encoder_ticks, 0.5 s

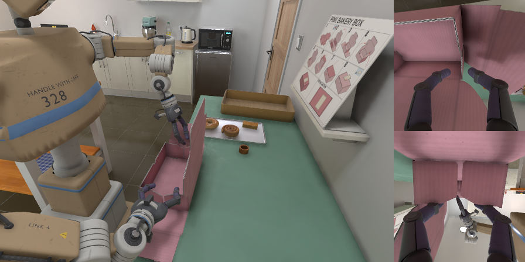R joints 67 40 -109 71 2 49 -32, 434 -116 78, 3 96 -29, -100 3 0, 60, tips 0 -39 146, 0 38 146. L joints 91 25 -97 109 -71 -26 78, 446 132 107, 42 -15 -89, 8 99 -13, 34, tips 0 25 146, 0 -25 147. Torso joints 560. Base. Camera 605 -557 573, -14 84 -52, 98 17 2
2814,2503,809,2861,2076,2608,1682,60,0,-39,146,0,38,146,3081,2329,942,3288,1243,1753,2936,34,0,25,146,0,-25,147,560,0,0,2048

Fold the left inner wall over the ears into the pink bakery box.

2807,2497,805,2849,2080,2609,1687,60,0,-42,147,0,35,146,3164,2618,971,3388,1288,1970,2839,60,0,39,146,0,-38,147,560,0,0,2048
